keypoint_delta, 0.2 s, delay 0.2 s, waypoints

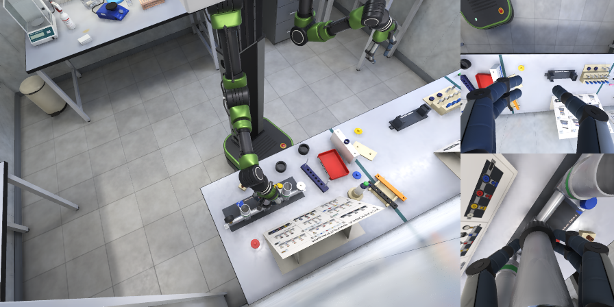R 48 1106 358, -2 100 3, -91 -3 41, 48, tips 0 -33 145, 12 33 146, -12 31 146. L 579 832 915, 17 98 -11, 93 -12 35, 48, tips 0 33 145, 12 -32 147, -12 -32 146. Base. Camera 1218, -9 87 48, 99 10 0

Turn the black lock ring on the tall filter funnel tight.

R498499499463498474547501518t500514496i500490498m500492499 L500500499504499503495500500t500500500i500500500m500499500 B500499500
